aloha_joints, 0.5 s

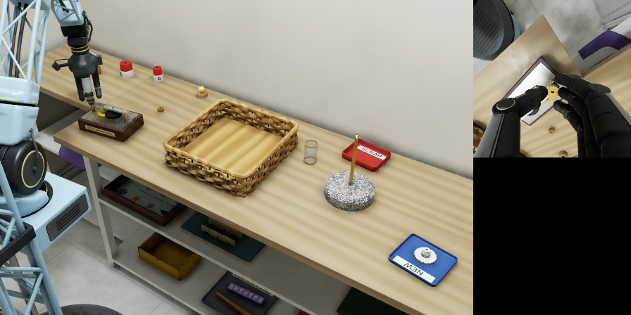R joints -15 34 16 105 -13 43 -6, 637 304 918, 0 0 -100, 71 71 0, 18, tips 0 -20 175, 30 13 177, 0 21 179, -30 14 177. Torso joints 469. Base. Camera -546 -991 1887, 69 40 -60, 49 -87 -2
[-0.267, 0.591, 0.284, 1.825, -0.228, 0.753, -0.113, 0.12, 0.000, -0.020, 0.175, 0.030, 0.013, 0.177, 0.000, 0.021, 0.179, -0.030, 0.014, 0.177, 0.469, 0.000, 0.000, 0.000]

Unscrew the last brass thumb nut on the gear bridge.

[-0.085, 0.638, 0.532, 1.824, -0.434, 0.793, -0.964, 0.02, 0.000, -0.012, 0.172, 0.030, 0.013, 0.177, 0.000, 0.011, 0.176, -0.030, 0.014, 0.177, 0.469, 0.000, 0.000, 0.000]
